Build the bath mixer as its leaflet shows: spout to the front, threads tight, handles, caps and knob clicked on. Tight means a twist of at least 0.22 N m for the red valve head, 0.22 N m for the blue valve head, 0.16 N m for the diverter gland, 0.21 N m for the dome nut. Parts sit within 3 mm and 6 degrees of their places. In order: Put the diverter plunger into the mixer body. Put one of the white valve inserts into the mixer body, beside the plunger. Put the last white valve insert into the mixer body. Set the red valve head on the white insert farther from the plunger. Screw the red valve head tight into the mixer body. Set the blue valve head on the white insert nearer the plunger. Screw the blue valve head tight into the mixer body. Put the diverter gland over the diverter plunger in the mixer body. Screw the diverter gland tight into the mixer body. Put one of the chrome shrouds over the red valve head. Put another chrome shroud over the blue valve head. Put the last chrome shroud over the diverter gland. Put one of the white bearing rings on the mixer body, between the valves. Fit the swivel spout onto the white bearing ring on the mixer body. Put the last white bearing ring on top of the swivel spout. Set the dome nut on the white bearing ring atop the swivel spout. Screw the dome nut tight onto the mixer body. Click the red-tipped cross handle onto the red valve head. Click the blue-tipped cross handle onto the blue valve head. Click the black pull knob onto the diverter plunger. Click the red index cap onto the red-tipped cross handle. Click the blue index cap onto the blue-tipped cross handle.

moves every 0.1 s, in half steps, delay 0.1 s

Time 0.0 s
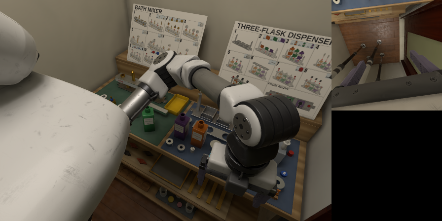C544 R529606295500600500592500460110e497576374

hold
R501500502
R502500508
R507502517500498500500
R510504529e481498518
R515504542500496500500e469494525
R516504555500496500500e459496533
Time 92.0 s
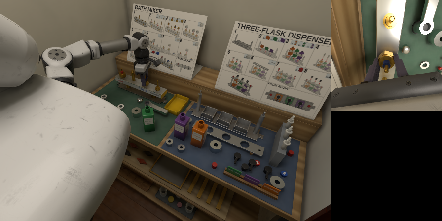C544 R466649457500600500457500410034e403583392

R499500498500620500500
R501500497501622502500
R501500497501622502500
R501500497501620502500
R499500498501620502500
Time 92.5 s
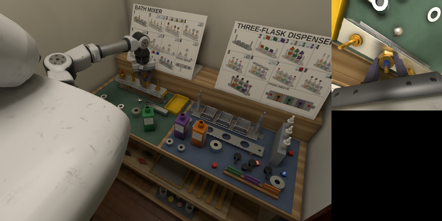C544 R466649458500600500400500495034e402588394

R498500497501620502500
R498500497503620501500
R498500497503622501500
R498500497501622502500
R499500498501620502500
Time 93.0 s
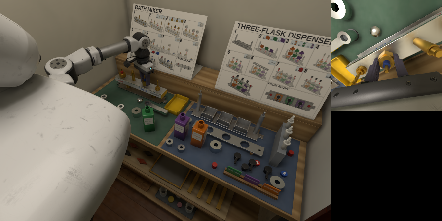C544 R466649457500600500450500586034e402593395

R499500498501620502500
R499500498503620501500
R497500499503620501500
R497500499503620501500
R497500499502620499500
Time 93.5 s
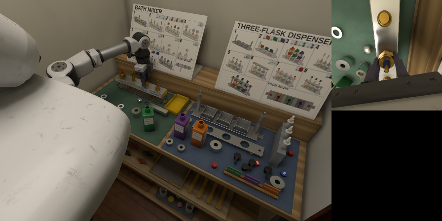C544 R466649457500600499553501585034e401596395

R497500499502620499500
R498500501502620499500
R500500500502620499500
R500500500502618499500
R500500500502618499500
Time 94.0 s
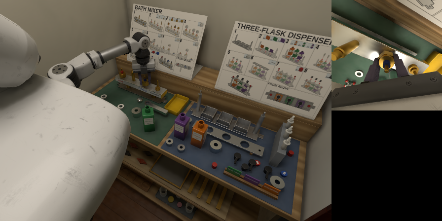C544 R466649457500600499600500492034e401599396

R500500500502612499514
R500500500502572499500
hold
R500500500501504497500
hold
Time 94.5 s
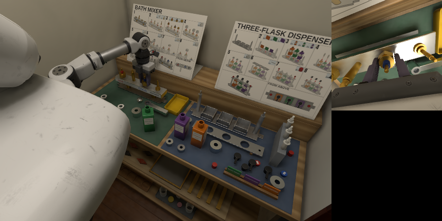C544 R466649457500600500582500443045e401600396

R500500500
hold
hold
R500500500500452500500
R500500500500404500500
R500500500500382500500
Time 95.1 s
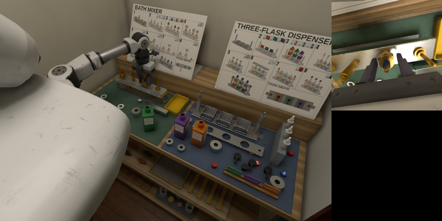C544 R466649457500600500596500473048e401599395

R501500502500380500500
R501500502500380500500
R500500500499380498500
R500500500499380498500e500498500
R500500500499380498500
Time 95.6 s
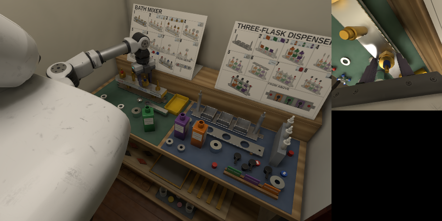C544 R466649457500600500576500565048e401597395

R500500500500382500500
R500500500500382500500
R500500500499380498500
R500500500499380498500
R498500501500380500500
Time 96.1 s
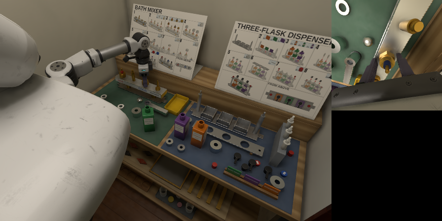C544 R466649457500600500467500594048e401594395

R500500500500380500500
R500500500499382498500
R500498500499382498500
R498500501500380500500
R500500500498380501500
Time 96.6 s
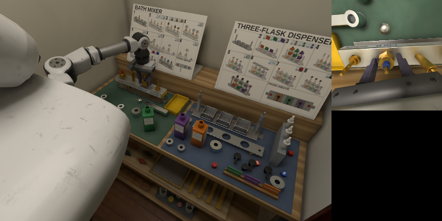C544 R466649457500600500401500514048e402590394

R500500500498380501500
R500500500500380500500
R500500500502380499500
R499500498499382498500
R497498499499382498500
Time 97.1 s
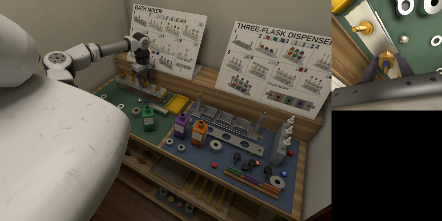C544 R466649457500600500442500419048e403585393

R500500500500388500475
R500500500500428500500
hold
R498500501500496500500
hold
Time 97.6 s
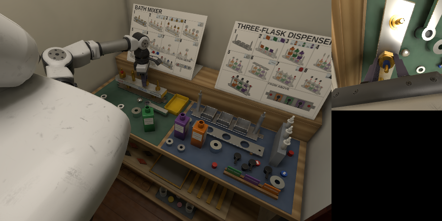C544 R466649457500600500492500400034e404582392

hold
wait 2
R499500498498548501500
R499500498498598501500
R499500498501620502500
R499500498501620502500
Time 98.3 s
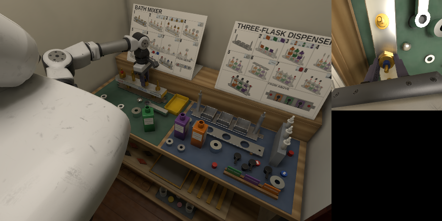C544 R466649457500600500440500420034e403585393

R499500498501620502500
R499500498501622502500
R499500498501622502500
R499500498503620501500
R499500498503620501500
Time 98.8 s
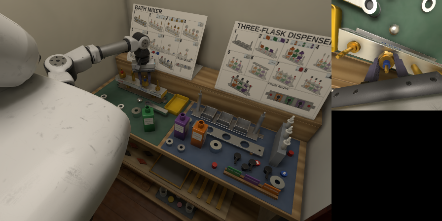C544 R466649458500600499401500515034e402590394

R499500498503622501500
R499500498503622501500
R499500498503622501500
R499500498503620501500
R499500498503620501500
